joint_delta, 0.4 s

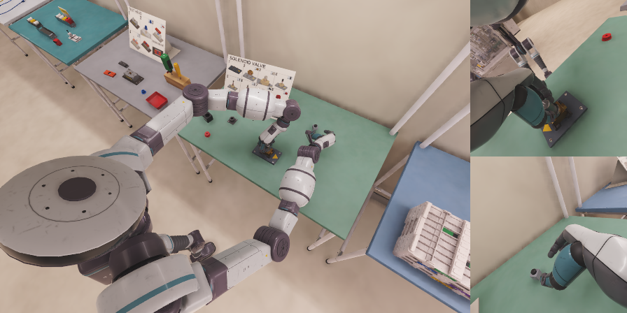R joints 64 3 -45 59 7 -36 97, 977 144 928, 39 72 -58, 88 -48 0, 28, tips 21 25 153, 22 91 155, 9 54 93. L joints 92 35 -88 72 107 -107 -134, 686 226 936, 0 -1 -100, 99 12 0, 20, tips 21 -38 153, 33 -78 154, 9 -78 154. Torso joints 525. Base. Camera 298 -295 1996, 17 46 -87, 87 -49 -9

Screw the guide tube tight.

R500500500500500500500501t500500500i499500500m500500500 L497506506503506511526503t500502500i500497500m500497500 B500500500
